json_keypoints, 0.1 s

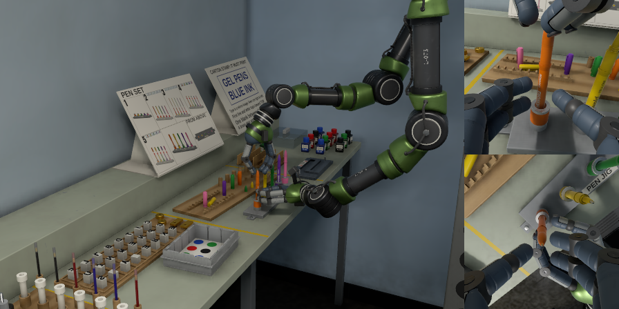R 511 173 1002, 0 0 -100, -62 -78 0, 17, tips 0 -18 146, 12 17 146, -12 16 147. L 496 168 924, 99 -1 -17, 0 -100 0, 20, tips 0 19 146, 12 -18 147, -12 -18 147. Base. Camera -114 1621 1545, 42 -86 -30, -90 -44 0
{"right": {"points": [511.0, 172.4, 1122.0, 522.5, 187.2, 1002.1, 499.7, 158.3, 1002.0], "thumb": [0.0, -17.5, 145.6], "index": [11.5, 16.8, 146.4], "middle": [-11.5, 16.0, 146.7]}, "left": {"points": [377.5, 168.7, 944.8, 495.7, 148.0, 924.2, 495.9, 188.3, 924.1], "thumb": [0.0, 19.5, 145.8], "index": [11.5, -17.9, 146.7], "middle": [-11.5, -17.9, 146.9]}, "base": [0.0, 0.0, 0.000]}

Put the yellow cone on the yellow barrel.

{"right": {"points": [516.5, 135.5, 1156.7, 538.0, 156.5, 1039.1, 514.6, 128.4, 1035.5], "thumb": [0.0, -17.4, 145.7], "index": [11.5, 17.1, 146.4], "middle": [-11.5, 15.9, 146.8]}, "left": {"points": [353.5, 145.8, 944.8, 471.7, 125.1, 924.4, 471.9, 165.4, 924.4], "thumb": [0.0, 19.8, 145.8], "index": [11.5, -17.3, 146.8], "middle": [-11.5, -17.3, 146.9]}}
